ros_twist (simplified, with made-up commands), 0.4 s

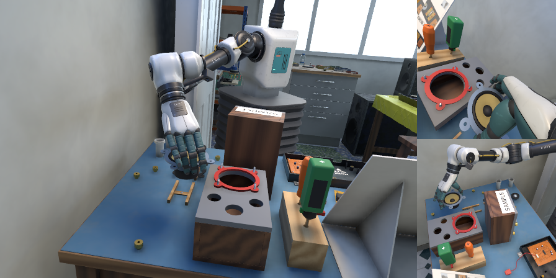R 498 -603 166, 2 17 -99, 99 -15 0, 96, tips 9 -9 121, 21 120 115, 4 99 126, -12 100 122, -29 118 91. Base. Camera 1054 -869 456, -82 45 -36, 46 89 7

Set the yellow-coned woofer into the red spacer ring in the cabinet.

twist: {linear: {x: 0.027, y: 0.082, z: 0.060}, angular: {x: -0.02, y: 0.00, z: 0.73}}
gripper: {position: 0.089}
thumb: {thumb_x: 0.000, thumb_y: 0.000, thumb_z: 0.000}
index: {index_x: 0.000, index_y: 0.000, index_z: 0.000}
middle: {middle_x: 0.000, middle_y: 0.000, middle_z: 0.000}
ring: {ring_x: 0.000, ring_y: 0.000, ring_z: 0.000}
little: {little_x: 0.000, little_y: 0.000, little_z: 0.000}
cmd_vel: {linear: {x: 0.000, y: 0.000}, angular: {z: 0.000}}
